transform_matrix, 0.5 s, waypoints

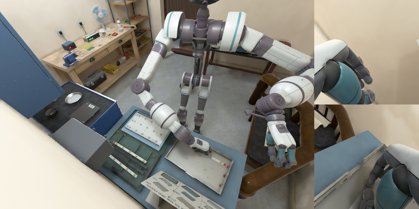R 582 184 3, 6 12 -99, -7 99 12, 0, tips 24 46 131, 27 75 134, 9 55 84. L 662 471 330, 50 20 -84, -79 -29 -54, 14, tips 22 -41 153, 30 -75 155, 6 -76 155. Base. Camera 1038 142 992, -59 -33 -74, -38 92 -10
right matrix: -0.996 -0.070 0.059 0.582 -0.063 0.991 0.121 0.184 -0.067 0.117 -0.991 0.003; gripper: 0.000; thumb: 0.024 0.046 0.131; index: 0.027 0.075 0.134; middle: 0.009 0.055 0.084
left matrix: 0.351 -0.793 0.498 0.662 -0.936 -0.290 0.199 0.471 -0.013 -0.536 -0.844 0.330; gripper: 0.014; thumb: 0.022 -0.041 0.153; index: 0.030 -0.075 0.155; middle: 0.006 -0.076 0.155
base: 0.000 0.000 0.000

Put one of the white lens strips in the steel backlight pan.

right matrix: -0.996 -0.072 0.059 0.582 -0.065 0.991 0.120 0.183 -0.067 0.115 -0.991 0.007; thumb: 0.024 0.048 0.132; index: 0.027 0.070 0.134; middle: 0.009 0.055 0.081
left matrix: 0.351 -0.792 0.499 0.665 -0.936 -0.291 0.198 0.472 -0.012 -0.537 -0.844 0.331; gripper: 0.015; thumb: 0.022 -0.040 0.153; index: 0.030 -0.076 0.155
